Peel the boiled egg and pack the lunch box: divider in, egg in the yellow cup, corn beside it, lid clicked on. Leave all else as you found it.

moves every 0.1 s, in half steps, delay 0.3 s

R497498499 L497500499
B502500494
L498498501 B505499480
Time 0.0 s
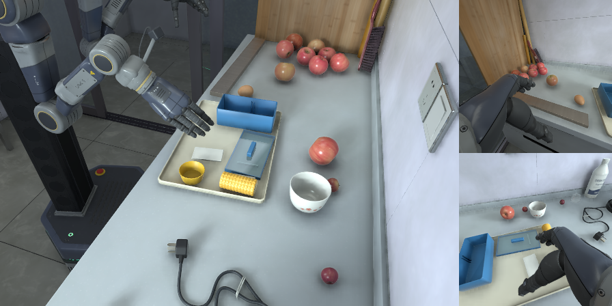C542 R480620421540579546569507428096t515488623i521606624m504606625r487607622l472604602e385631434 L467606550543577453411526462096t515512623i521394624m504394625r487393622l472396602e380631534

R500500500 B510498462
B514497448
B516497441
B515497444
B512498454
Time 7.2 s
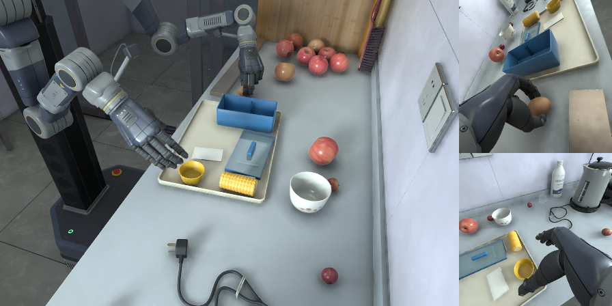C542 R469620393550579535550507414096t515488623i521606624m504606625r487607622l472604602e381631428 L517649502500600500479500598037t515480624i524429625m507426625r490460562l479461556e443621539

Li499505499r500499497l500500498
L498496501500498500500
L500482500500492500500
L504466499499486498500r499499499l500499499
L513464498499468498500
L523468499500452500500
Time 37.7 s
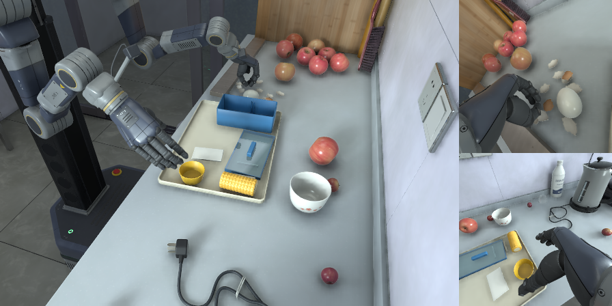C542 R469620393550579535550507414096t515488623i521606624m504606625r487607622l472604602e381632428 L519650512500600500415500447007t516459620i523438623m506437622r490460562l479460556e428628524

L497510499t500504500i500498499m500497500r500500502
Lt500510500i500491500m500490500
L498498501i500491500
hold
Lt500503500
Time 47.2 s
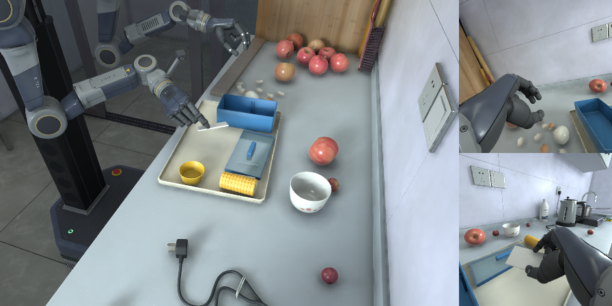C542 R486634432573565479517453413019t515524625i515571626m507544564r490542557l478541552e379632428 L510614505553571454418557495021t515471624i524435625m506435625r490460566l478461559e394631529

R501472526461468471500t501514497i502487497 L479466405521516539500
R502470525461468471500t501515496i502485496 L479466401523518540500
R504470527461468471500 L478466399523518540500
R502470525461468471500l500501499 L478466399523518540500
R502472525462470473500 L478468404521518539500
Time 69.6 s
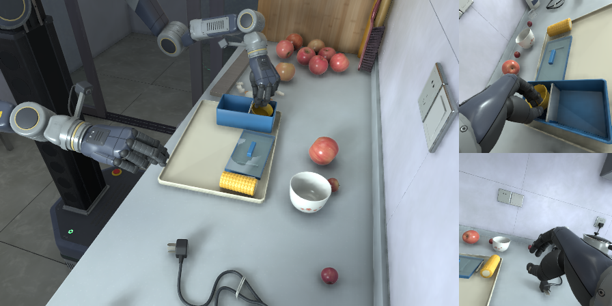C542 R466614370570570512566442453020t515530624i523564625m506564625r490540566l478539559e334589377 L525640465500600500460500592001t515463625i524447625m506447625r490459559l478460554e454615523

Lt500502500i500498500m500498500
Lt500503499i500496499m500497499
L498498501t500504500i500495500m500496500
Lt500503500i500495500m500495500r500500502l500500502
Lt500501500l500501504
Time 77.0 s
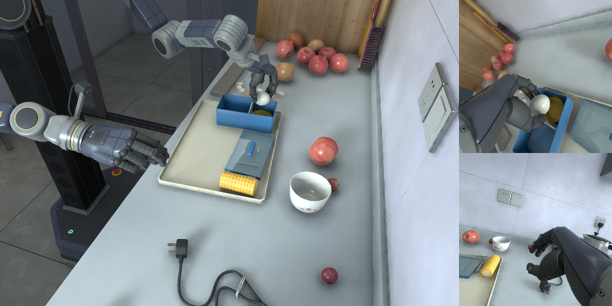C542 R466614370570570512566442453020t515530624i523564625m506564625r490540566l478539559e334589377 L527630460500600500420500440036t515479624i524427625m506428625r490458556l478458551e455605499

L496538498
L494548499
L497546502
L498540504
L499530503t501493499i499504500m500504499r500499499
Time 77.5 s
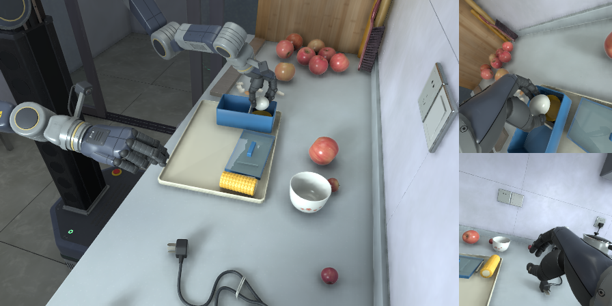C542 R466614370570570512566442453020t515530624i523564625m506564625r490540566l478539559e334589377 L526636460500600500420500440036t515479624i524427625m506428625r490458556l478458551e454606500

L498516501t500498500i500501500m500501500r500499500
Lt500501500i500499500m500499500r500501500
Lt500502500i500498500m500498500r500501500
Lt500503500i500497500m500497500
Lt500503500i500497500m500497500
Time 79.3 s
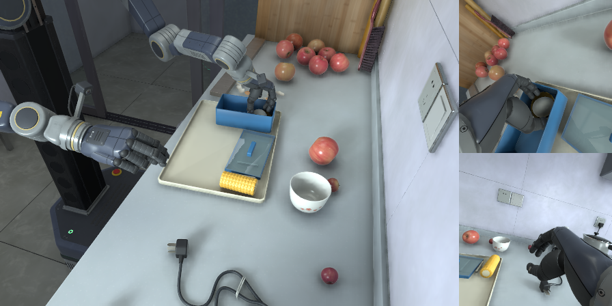C542 R466614370570570512566442453020t515530624i523564625m506564625r490540566l478539559e334589377 L526642460500600500420500440047t515485625i524423626m507422625r490458556l478458551e453608500

L499496503m500501500l500500502
L499478503r500501504
L498458501499504498500t500501500i500498500m500499500r500500502l501502503
L494450492503520493500r500500502l501502503
L490452482507538488500r500500502l501501503
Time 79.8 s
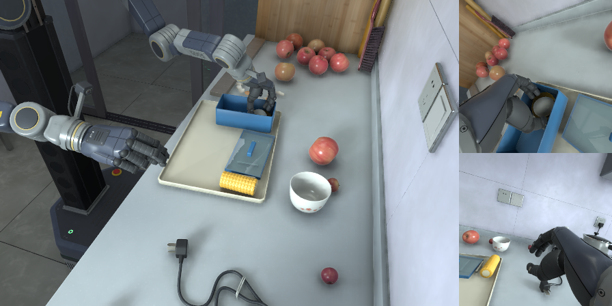C542 R466614370570570512566442453020t515530624i523564625m506564625r490540566l478539559e334589377 L526642460500600500420500440046t515484625i524423626m507422625r490460562l478459555e453608500

L487466470508548487500r500500502
L484480458509554484500
L480492449509556484500
L478496442509556484500
L478498440509556484500
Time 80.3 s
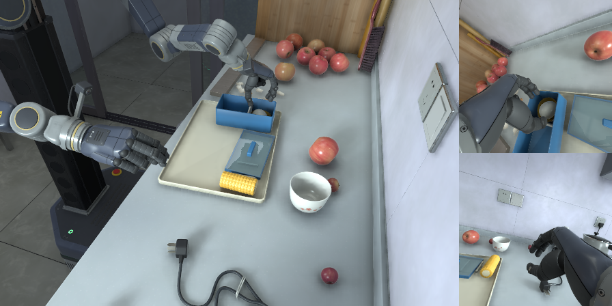C542 R466614370570570512566442453020t515530624i523564625m506564625r490540566l478539559e334589377 L525631456507600503408508461048t515485625i524421626m507422625r490460566l479461559e452610502

L477500438509556484500
L477500438509556484500e496508519
L477500438509556484500
L477500438508556483500
L477500438508556483500
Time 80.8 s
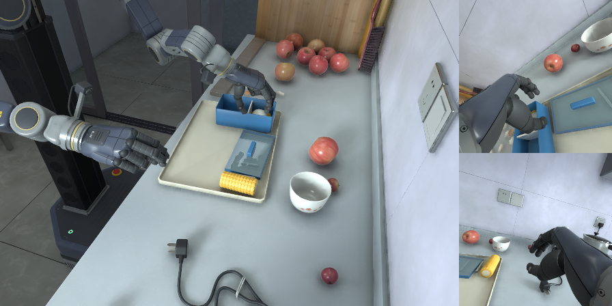C542 R466614370570570512566442453020t515530624i523564625m506564625r490540566l478539559e334589377 L520629439524597504404523514048t515485625i524421626m507422625r490460566l479461559e448615506

L478500440509556484500
L478498440509556484500
L478498440509556484500
L480500441509556484500
L480500441507558486500
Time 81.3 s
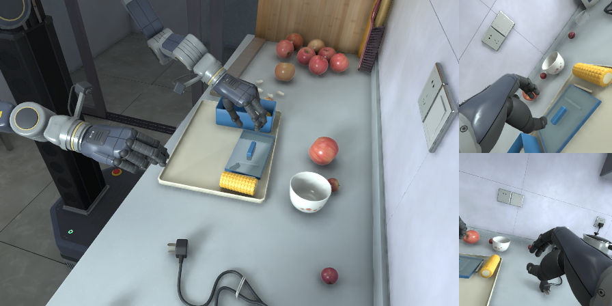C542 R466614370570570512566442453020t515530624i523564625m506564625r490540566l478539559e334589377 L515630421539592496429533562048t515485625i524421626m507422625r490460566l479461559e449615510

L478502440507558486500
L481508443509556484500
L483516446509556484500
L487528456508552487500
L489538466508548487500
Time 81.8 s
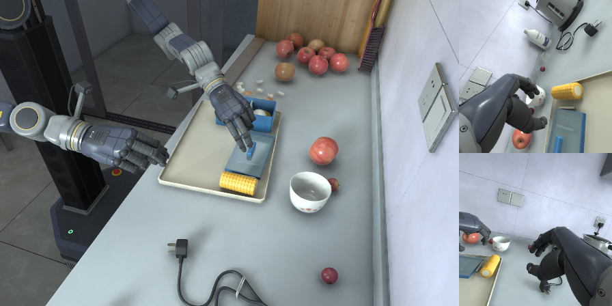C542 R466614370570570512566442453020t515530624i523564625m506564625r490540566l478539559e334589377 L510630404546587481476533591048t515485625i524421626m507422625r490460566l479461559e455610510

L491538477505540489500
L495530486503528493500
L496518493502516496500
hold
hold
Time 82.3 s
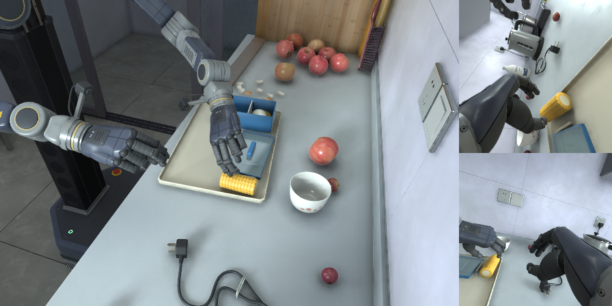C542 R466614370570570512566442453020t515530624i523564625m506564625r490540566l478539559e334589377 L506638392545583466523526594048t515485625i524421626m507422625r490460566l479461559e462600505

hold
L501518504
L501536504500502500500
L498538504
L498528504
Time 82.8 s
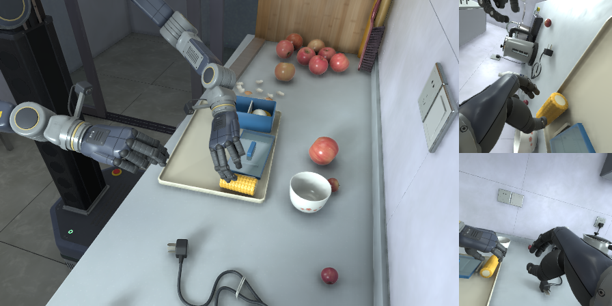C542 R466614370570570512566442453020t515530624i523564625m506564625r490540566l478539559e334589377 L506641390544582464530524592048t515485625i524421626m507422625r490460566l479461559e462600502

L498516504
hold
hold
Lt500495500i500504500m500505500
L498496501i500505500
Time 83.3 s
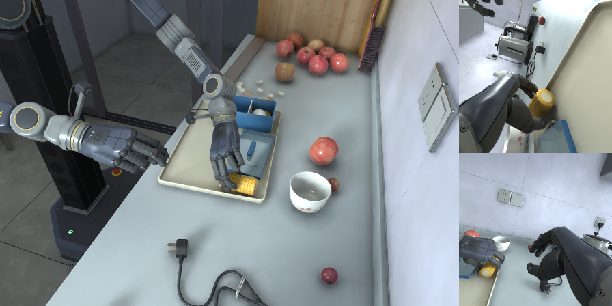C542 R466614370570570512566442453020t515530624i523564625m506564625r490540566l478539559e334589377 L506649391543582464531524592048t515485625i524421626m507422625r490460566l479461559e459602501

Lt500495500i500505500m500505500
Lt500495500i500506500m500505500
Lt500501500i500506500m500505500
Lt500499500i500501500m500501500
Lt501491498i499502499m500502499r500500499l500500499
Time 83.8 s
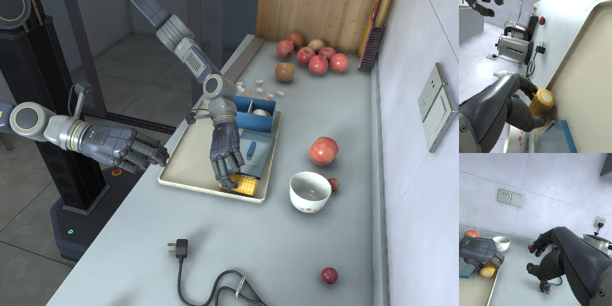C542 R466614370570570512566442453020t515530624i523564625m506564625r490540566l478539559e334589377 L506649391544582464531524592039t515480625i524426626m506427626r490460566l479461559e459602500

Lt501484497i499504499m500504498r500500497l500500497
Lt501482496i499507498m499507497l501500497
Lt501484497i499508499r500500497
Lt501484497i499509498m500508498r500500497l501499498
Ll501500498
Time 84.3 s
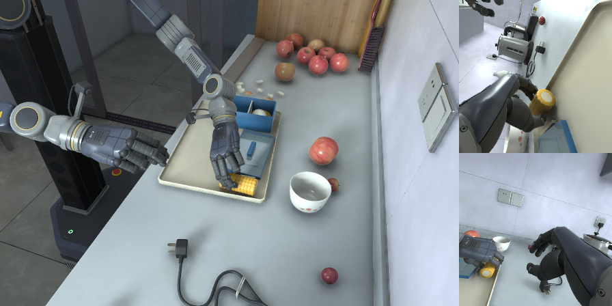C542 R466614370570570512566442453020t515530624i523564625m506564625r490540566l478539559e334589377 L506649391544582464531524592036t515479624i524427626m507428625r490460564l479461557e459602500

Lr500500497l500500498
Ll500500498
Lr500499497l500500498
hold
L498496501r500499498l500499498
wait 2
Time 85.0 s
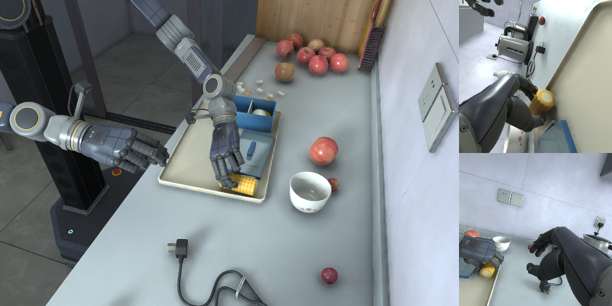C542 R466614370570570512566442453020t515530624i523564625m506564625r490540566l478539559e334589377 L506649391544582464531524592035t515479624i524428625m507429625r490460558l479461553e459602500

Lr499499499l500499499
hold
L499484503
L498462504r500498499e518486512
L499432513502498499500
L499406530504498499500
L496408558508498502500
L495438593511496502500
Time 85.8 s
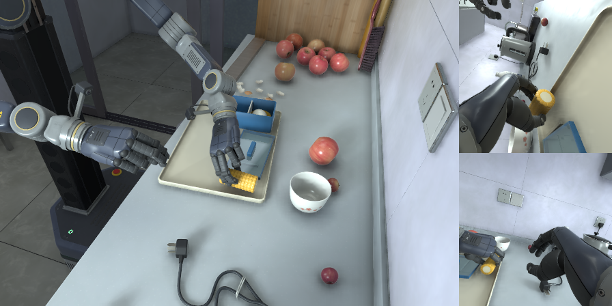C542 R466614370570570512566442453020t515530624i523564625m506564625r490540566l478539559e334589377 L506643391544582464531524592035t515479624i524428625m507429625r490457556l478459551e461600502

L496468616511496502500
L497488623511496502500e499522595
L498496625511498502500e491520590
L496500626512498504500e483520586
L496500626514496503500e477520583
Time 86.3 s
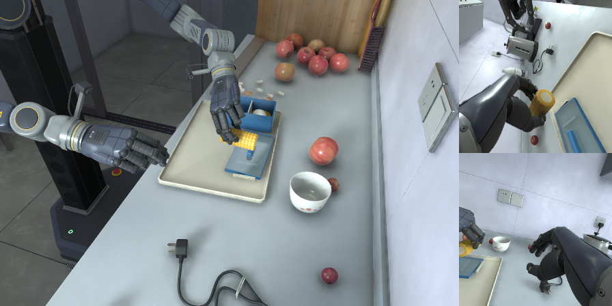C542 R466614370570570512566442453020t515530624i523564625m506564625r490540566l478539559e334589377 L506627412544585472528516595035t515479624i524428625m507429625r490457556l478459551e467600519

L495500624514496503500e472518580
L495500624511498502500e467514576
L497500620511498502500
L497500603511498502500
L496500575508498502500
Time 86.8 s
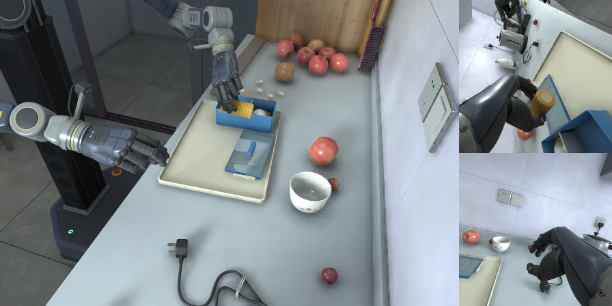C542 R466614370570570512566442453020t515530624i523564625m506564625r490540566l478539559e334589377 L505627446544588483524507597035t515479624i524428625m507429625r490457556l478459551e462605543

R498500501 L497500546
L498500518503500501500
hold
L498498501501500502500
hold
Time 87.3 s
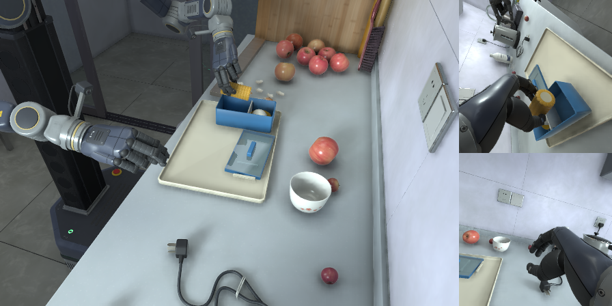C542 R466614370570570512566442453020t515530624i523564625m506564625r490540566l478539559e334589377 L505627467543590489522501597035t515479624i524428625m507429625r490457556l478459551e453608557

hold
L497518502498498494500
L492538503498498489500
L492544503
L497542502
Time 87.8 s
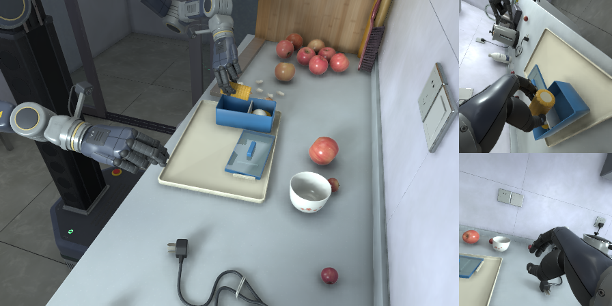C542 R466614370570570512566442453020t515530624i523564625m506564625r490540566l478539559e334589377 L505627467543590490522500597035t515479624i524428625m507429625r490457556l478459551e454608557

L498538501e487510502
L498530501t501487498i500506499m499506498
Lt500496500i500502500m500502500
Lt500501500i500499500m500499500
L498494501t500502500i500498500m500498500
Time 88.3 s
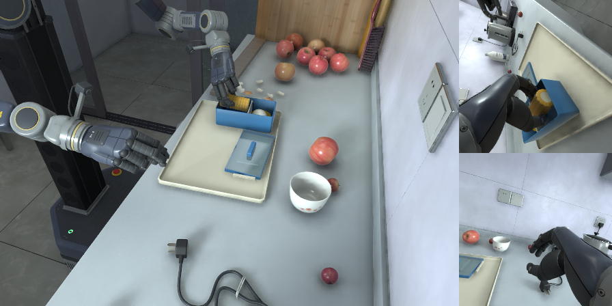C542 R466615370570570512566442453020t515530624i523564625m506564625r490540566l478539559e334589377 L504639467547588490522500598035t515479624i524428625m507429625r490457556l478459551e447614557

L498492501t500503500i500497500m500496500
L498488501t500503500i500497500m500495500r500501501l500500501
L498488501r500502504
L498492501l500501504
Lr500501506l501503505
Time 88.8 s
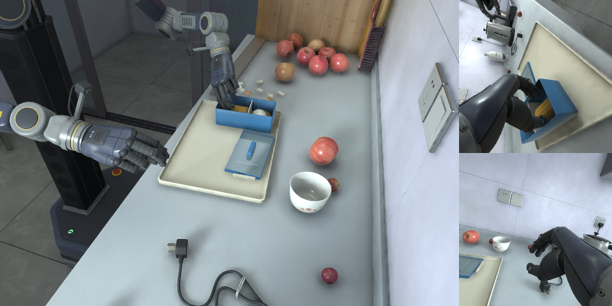C542 R466614370570570512566442453020t515530624i523564625m506564625r490540566l478539559e334589377 L504639467547588490522500598042t515482625i524425626m506426626r490457556l478459551e446614557

Ll501502506
Lr500500502l500500503
Lr500500502l500499503
Lr500501503l501500502
L498500504r500500502l501500501
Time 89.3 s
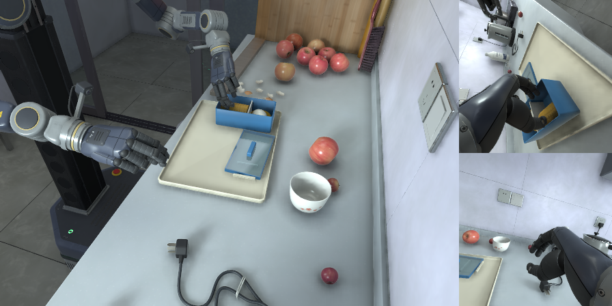C542 R466614370570570512566442453020t515530624i523564625m506564625r490540566l478539559e334589377 L504638467546588490522500598045t515484625i524424626m507423626r490459563l479461557e447613557

L498502504r500500502l500500501
Lr500500501
hold
hold
L501478497498498501500t500491500i500506500m500506500
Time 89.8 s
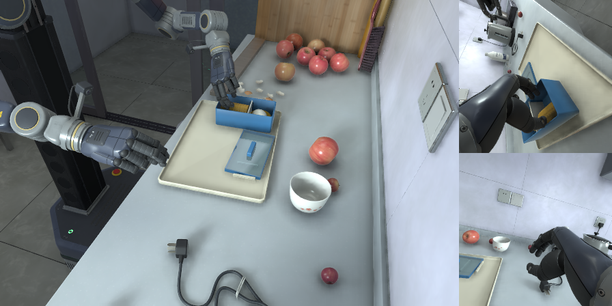C542 R466614370570570512566442453020t515530624i523564625m506564625r490540566l478539559e334589377 L504638467546588490522500598045t515484625i524424626m507423626r490459566l478461560e446614557

L502460492498492504500t500489500
L506468474495476511500t500495500i500506500m500506500
L516484455490460517500t500496500i500506500m500506500
L519494446487452521500t500495499i499503499m500503499l501500499
L521498445486450522500t501485496i499506498m500506497r500500498l501500498
L521498445486448522500t500499500i500501500m500501500r500501500l501500500
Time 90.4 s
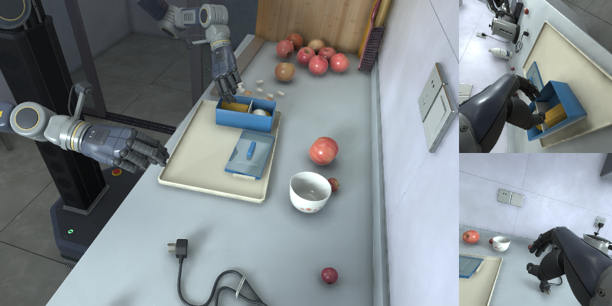C542 R466614370570570512566442453020t515530624i523564625m506564625r490540566l478539559e334589377 L505633464544590492513502599031t515475625i524430626m506429626r490460566l478461560e450612555

L519498446486448522500t500504501r500500501l500500501
L519498446486448522500r500500501
L519498446486448522500
L519496446486450522500e523482441
L520498448486450522500
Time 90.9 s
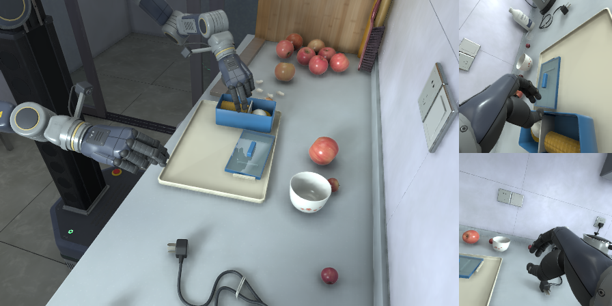C542 R466614370570570512566442453020t515530624i523564625m506564625r490540566l478539559e334589377 L510632449526596497466512593021t515470624i524434625m506434625r490460566l479461559e456612540

L521502449486448522500
L518508449486448522500
L516518453487450521500
L515528458489454520500
L511532471490466514500
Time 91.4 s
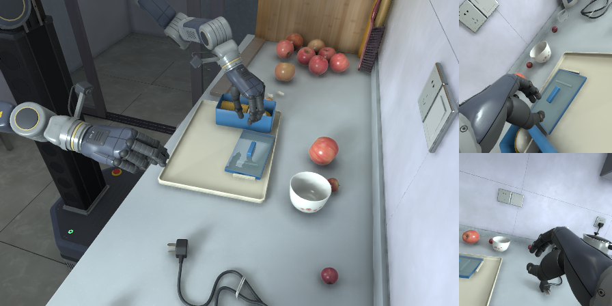C542 R466615370570570512566442453020t515530624i523564625m506564625r490540566l478539559e334589377 L515633434507600493424510564024t515472624i524434625m506433625r490460566l479461560e461608523

L507528481492476510500
L503518493
hold
hold
hold
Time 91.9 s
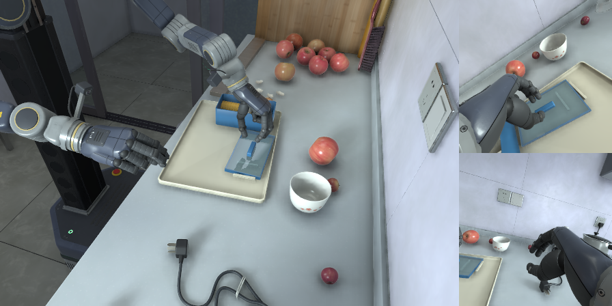C542 R466615370570570512566442453020t515530624i523564625m506564625r490540566l478539559e334589377 L518640423495599484405500532024t515472624i524434625m506433625r490460566l479461560e461604510

hold
L499516503
L499534503
L498538504
L497530502
L498516501
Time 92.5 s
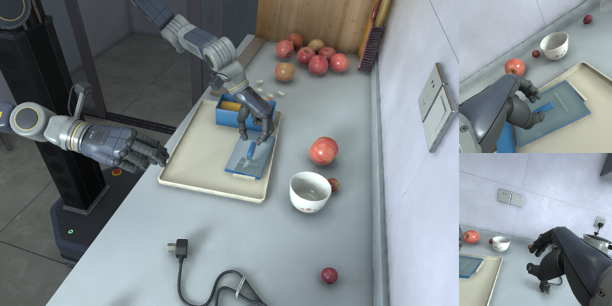C542 R466614370570570512566442453020t515530624i523564625m506564625r490540566l478539559e334589377 L519642423495599484405500531024t515472624i524434625m506433625r490460566l479461560e460605510

hold
hold
Lt500495500i500504500m500504500
Lt500494500i500505500m500505500
Lt500494500i500505500m500505500
Lt500495500i500505500m500505500
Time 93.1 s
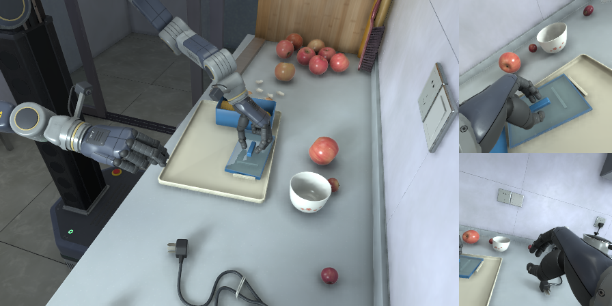C542 R466614370570570512566442453020t515530624i523564625m506564625r490540566l478539559e334589377 L519649423495599484405500531024t515472624i524434625m506433625r490460566l479461560e459606510

Lt500496500i500505500m500505500
Lt500499500i500501500m500501500
Lt501492497i499503498m500503498r500500499l500500499
Lt501486495i499506498m499505497r500500497l500500497
Lt502482493i498508497m499508496l501500497
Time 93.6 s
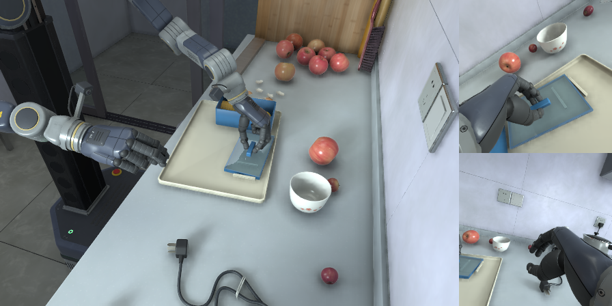C542 R466614370570570512566442453020t515530624i523564625m506564625r490540566l478539559e334589377 L519649423495599484405500531011t515467625i524440626m507440626r490460566l479461560e459606510

Lr500500497
Li498509497r500500497l501499498
Lr500500497l501500498
Lr500500497l500500498
L498494504t501484495r500500497l500500498
L498474504e509490503
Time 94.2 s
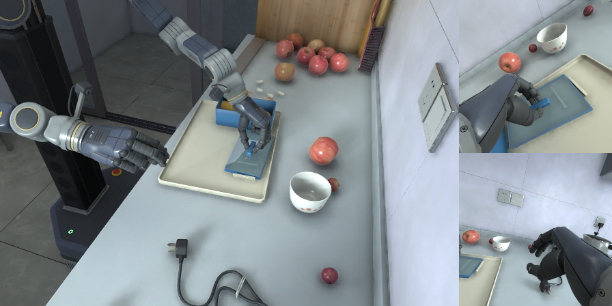C542 R466614370570570512566442453020t515530624i523564625m506564625r490540566l478539559e334589377 L519649423495599484405500531009t515464624i523440625m506441625r490460562l479460556e459606510

L499450503r500499498l500499498e517484503
L499418506500504500500e521478503
L500392510500510500500e526470502
L500378510498512501500r499499499l500499499e530462501
L499378513500514500500e532456498
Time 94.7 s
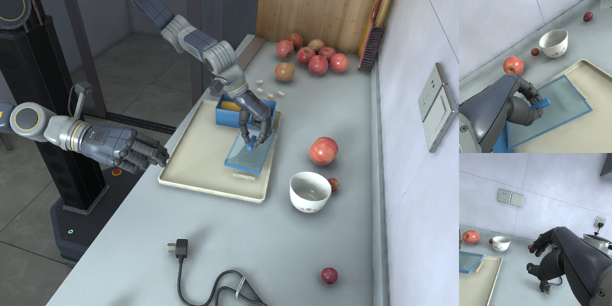C542 R466615370570570512566442453020t515530624i523564625m506564625r490540566l478539559e334589377 L519642423495599484405500532009t515465624i523441625m506441625r490460558l479460553e461605510

L498376516500516500500e532450498
L498378518500520500500r500499499l500500499
L496398534500534500500
L496420548500550500500
L498452557498558501500
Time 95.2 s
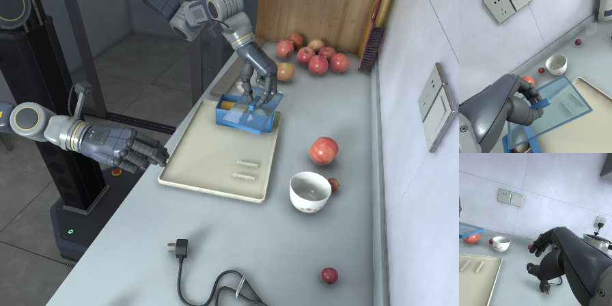C542 R466614370570570512566442453020t515530624i523564625m506564625r490540566l478539559e334589377 L519609426493598484410500544009t515465624i523441625m506441625r490459557l478458552e468595511

L496480558498560501500
L496496558500560500500
L496498558500562500500
L497498560500562500500
L494502559500560500500
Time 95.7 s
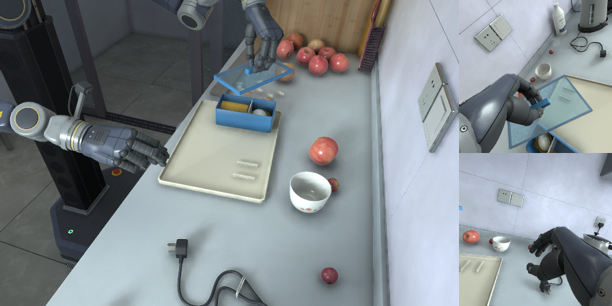C542 R466614370570570512566442453020t515530624i523564625m506564625r490540566l478539559e334589377 L518595440486598489441501581009t515465624i523441625m506441625r490458556l478458551e473589518

L494518559500560500500
L495538557500560500500
L496572548500550500500
L498602536500538500500
L497614524500526500500e486532507
